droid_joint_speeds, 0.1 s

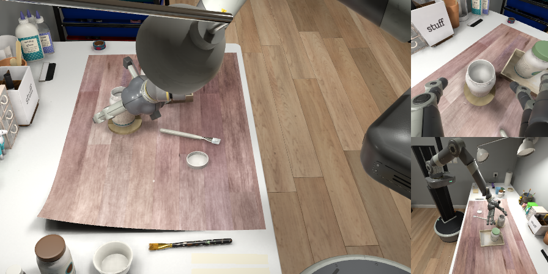R joints -16 60 10 92 62 -35 63, 792 214 813, 74 -5 -67, -9 -100 -3, 138, tips 0 -83 177, 30 124 157, 0 79 178, -30 124 157. Torso joints 779. Camera -70 826 1607, 51 -55 -66, -73 -68 0

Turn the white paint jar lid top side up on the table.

[0.35, -0.45, 0.23, 0.44, -0.41, 0.63, -0.07, 0.20, 0.000, 0.028, -0.002, 0.000, 0.000, 0.000, 0.000, -0.053, -0.009, 0.000, 0.000, 0.000, -0.001]
